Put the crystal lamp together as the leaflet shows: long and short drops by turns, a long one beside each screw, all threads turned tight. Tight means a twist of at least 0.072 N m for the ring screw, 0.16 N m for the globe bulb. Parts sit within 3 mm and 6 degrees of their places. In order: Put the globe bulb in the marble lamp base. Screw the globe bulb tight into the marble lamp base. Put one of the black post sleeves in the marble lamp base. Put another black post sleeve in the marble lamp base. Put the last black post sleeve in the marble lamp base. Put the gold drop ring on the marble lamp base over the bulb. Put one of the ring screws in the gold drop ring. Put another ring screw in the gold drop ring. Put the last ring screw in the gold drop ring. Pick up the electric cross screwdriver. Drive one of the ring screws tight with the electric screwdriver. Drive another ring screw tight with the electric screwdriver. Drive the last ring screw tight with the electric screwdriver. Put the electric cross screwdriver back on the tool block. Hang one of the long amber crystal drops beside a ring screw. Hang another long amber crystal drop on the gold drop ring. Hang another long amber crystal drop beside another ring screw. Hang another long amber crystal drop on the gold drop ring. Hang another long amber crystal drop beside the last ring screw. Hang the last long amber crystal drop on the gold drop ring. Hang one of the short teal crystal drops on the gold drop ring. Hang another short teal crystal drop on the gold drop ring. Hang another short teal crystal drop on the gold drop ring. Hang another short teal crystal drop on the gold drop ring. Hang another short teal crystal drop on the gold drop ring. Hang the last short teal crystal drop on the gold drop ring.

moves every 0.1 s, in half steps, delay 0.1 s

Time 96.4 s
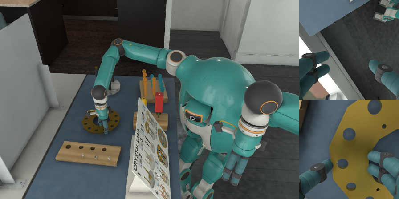C537 R444721482501600500463501593050t500468645i512534647m488535647e464636548 L561632347500600500559500581060t500539645i512462646m488462646e627608352

R495432526503508501500
R492426540502512499500
R488428556502516499500
R487430570503520501500
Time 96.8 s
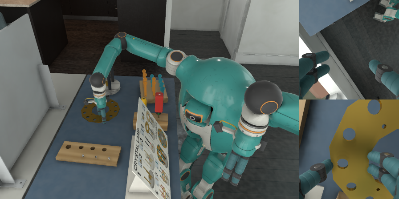C537 R442706490501600500472500596050t500468645i512534647m488535647e469629557 L561632347500600500559500581060t500539645i512462646m488462646e627608352

R486432577503522501500
R485432580503522501500
R485432580502522499500
R484434578502522499500
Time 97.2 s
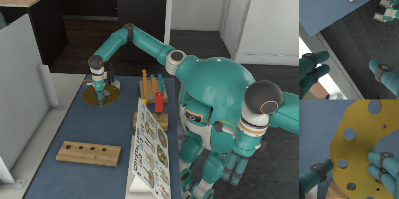C537 R439691507500600500488500599050t500468645i512534647m488535647e480622568 L561632347500600500559500581060t500539645i512462646m488462646e627608352

R484440582503524501500
R485450586503524501500
R483464591503526501500
R482478596502526499500e537496528
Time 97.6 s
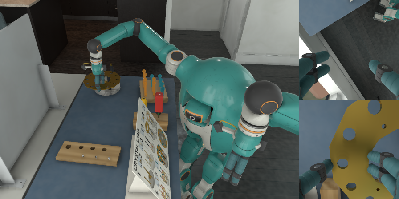C537 R436680526500600499507501600050t500468645i512534647m488535647e490618577 L561632347500600500559500581060t500539645i512462646m488462646e627608352

R482488596502528499500
R484494593503528501500
R484498595504526500500
R483500597504526499500
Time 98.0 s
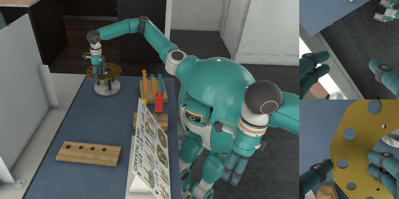C537 R432679547500600499527501596050t500468645i512535647m488535647e498617582 L561632347500600500559500581060t500539645i512462646m488462646e626608352

R482502596502528499500
R484506593503526501500
R484508584504524500500
R487510574504522500500
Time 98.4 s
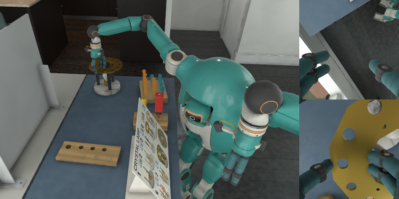C537 R428681567500600499546500589050t500468645i512535647m488535647e501617583 L561632347500600500559500581060t500539645i512462646m488462646e626608352

R490514560502518499500
R492516551502514499500
R493512537503510501500
R496510527503508501500
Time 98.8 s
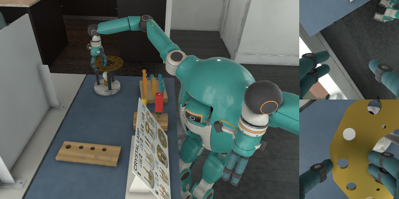C537 R426684579500600499556501583050t500468645i512535647m488535647e500617583 L561632347500600500559500581060t500539645i512462646m488462646e626608352

R497504514
hold
R500498500504500499500
hold
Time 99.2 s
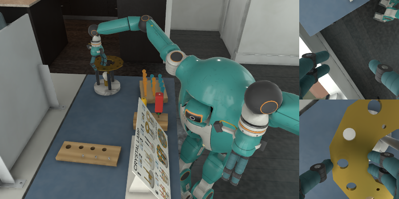C537 R426685581499600500557500582050t500468645i512535647m488535647e500617583 L561632347500600500559500581060t500539645i512462646m488462646e626608352

hold
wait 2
R501498497501500497500
hold
hold
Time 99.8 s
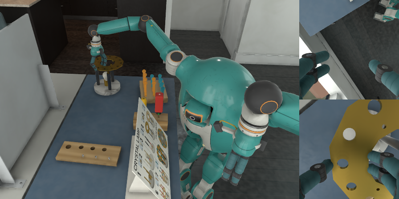C537 R426685580500600500557500582050t500468645i512535647m488535647e499617583 L561632347500600500559500581060t500539645i512462646m488462646e626608352

hold
R495500493
R490502485502498499500
R486504482504498500500
R487504484
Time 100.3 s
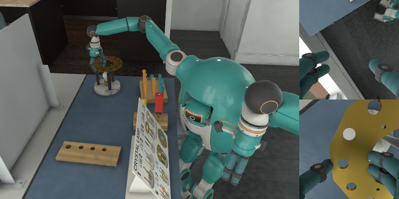C537 R424686578500600501556499583050t500468645i512535647m488535647e498617582 L561632347500600500559500581060t500539645i512462646m488462646e626608352

R490506487
R495506493
R499504498
hold
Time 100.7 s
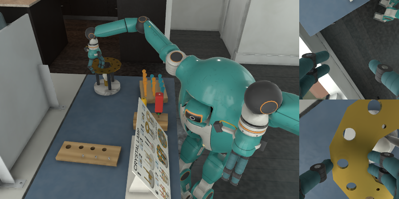C537 R423687576500600502556499583050t500468645i512535647m488535647e496618581 L561632347500600500559500581060t500539645i512462646m488462646e626608352

hold
R500498500
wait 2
R499500498
R499502498
hold
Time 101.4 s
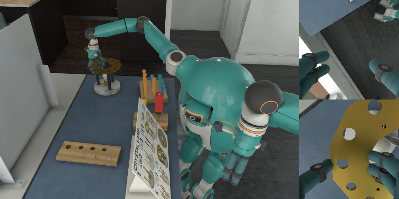C537 R422688576500600502556499583050t500468645i512535647m488535647e496618581 L561632347500600500559500581060t500539645i512462646m488462646e626608352

hold
R500500500
R500502500
R500504500
R500504500
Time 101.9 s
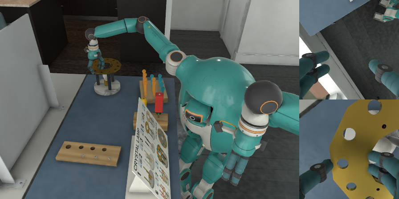C537 R422689576500600502556499583050t500468645i512535647m488535647e495618581 L561632347500600500559500581060t500539645i512462646m488462646e626608352

hold
hold
hold
R502500499
R502504499
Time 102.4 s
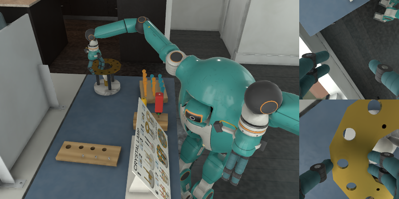C537 R422690576500600502556499583050t500468645i512535647m488535647e495618581 L561632347500600500559500581060t500539645i512462646m488462646e626608352

R500506500
R500504500
hold
hold
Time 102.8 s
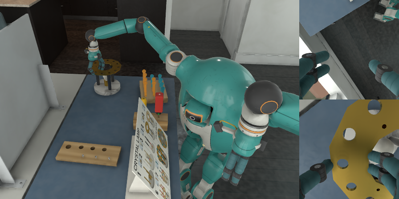C537 R422691576500600502556499583050t500468645i512535647m488535647e495618580 L561632347500600500559500581060t500539645i512462646m488462646e626608352

R500500500500500500500t500514497i500487498m500487498
Rt500501500i500499500m500499500
R500498500t500499500i500501500m500501500
R500498500t500498500i500503500m500503500
R500498500t500497500i500504500m500503500
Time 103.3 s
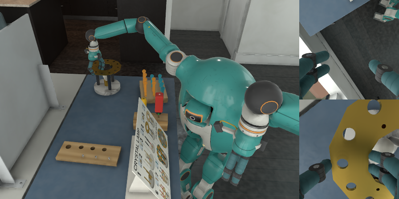C537 R422690576500600502556499583055t500465645i512537647m488537647e495618580 L561632347500600500559500581060t500539645i512462646m488462646e626608352

R500494500t500493500i500506500m500506500
R500478500t500493500i500504500m500504500
R500462500i500502500m500502500
R500460500
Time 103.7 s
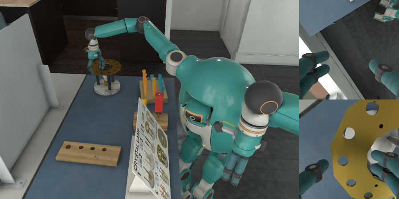C537 R422686576500600502556499583066t500458645i512541647m488541647e496618581 L561632347500600500559500581060t500539645i512462646m488462646e626608352

R500466500e504504505
R500480500
hold
R500502500
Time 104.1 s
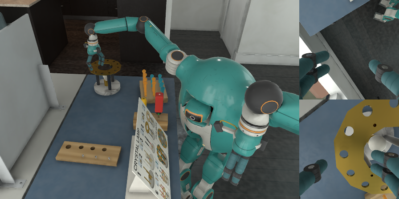C537 R423681576500600502556499583066t500458645i512541647m488541647e496618581 L561632347500600500559500581060t500539645i512462646m488462646e627608352

hold
R499498492500498500500t500504501i500496500m500496500
R501494459500490500500t500512501i500488500m500488500
R500488420500482500500t500512501i500488500
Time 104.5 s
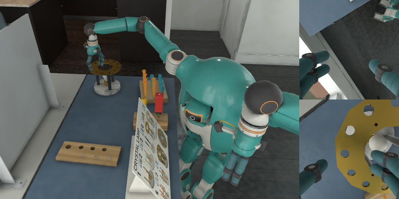C537 R423681573500600502554499584059t500462646i512538647m488537647e496618581 L561632347500600500559500581060t500539645i512462646m488462646e627608352

R500486394500478500500t500512500i500488500m500488500
R501490385500476500500t500513500i500487500m500487500
R501498385499474498500t500513500i500487500m500487500
R502506383497474499500t500511500i500488500m500488500
